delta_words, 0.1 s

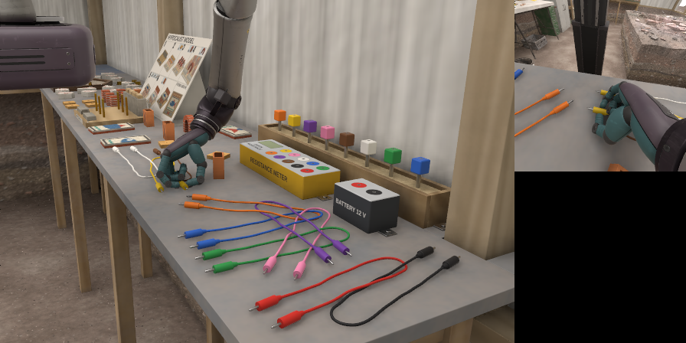R -147 356 968, 15 87 -48, -95 0 -30, 4, tips 18 35 106, 18 63 108, 6 43 74, -10 41 66, -21 39 60. Base. Camera 352, 0 31 95, 100 -1 0

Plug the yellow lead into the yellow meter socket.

R down 1 tipaway 0 close 2t500503500i500501500m500500501r499500500l501500500 B500500500
